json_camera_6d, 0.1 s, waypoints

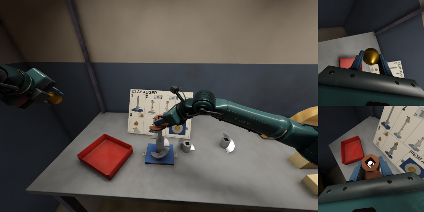R 5 61 473, -64 34 68, 55 -41 73, 43. L -401 -30 402, -22 22 95, 57 -76 31, 40. Base. Camera 1410, 0 -87 -50
{"right": {"position": [0.005, 0.061, 0.473], "rotation": [-0.531, -0.844, -0.079, 0.549, -0.414, 0.726], "gripper": 0.043}, "left": {"position": [-0.401, -0.030, 0.402], "rotation": [-0.790, -0.612, -0.041, 0.573, -0.760, 0.306], "gripper": 0.040}, "base": [0.000, 0.000, 0.000]}

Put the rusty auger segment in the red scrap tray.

{"right": {"position": [0.005, -0.003, 0.436], "rotation": [-0.533, -0.843, -0.076, 0.550, -0.413, 0.726], "gripper": 0.031}, "left": {"position": [-0.402, -0.031, 0.402], "rotation": [-0.789, -0.613, -0.042, 0.574, -0.760, 0.305], "gripper": 0.029}, "base": [0.000, 0.000, 0.000]}
